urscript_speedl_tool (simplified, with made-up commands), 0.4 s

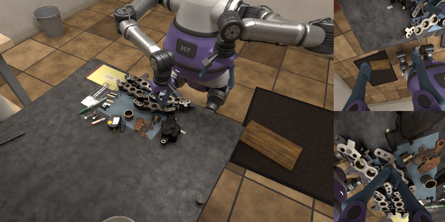R -8 678 622, 0 100 0, -91 0 -41, 0. L 192 541 611, 0 100 0, -84 0 54, 100. Camera 740, 1 76 65, 100 -2 0

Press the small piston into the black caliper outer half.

right: speedl(in_tool([0.000, -0.001, 0.056, 0.00, 0.00, 0.00]), a=5)
right: rq_move(255)
left: speedl(in_tool([0.000, 0.000, 0.000, 0.00, 0.00, 0.00]), a=5)
left: rq_move(0)
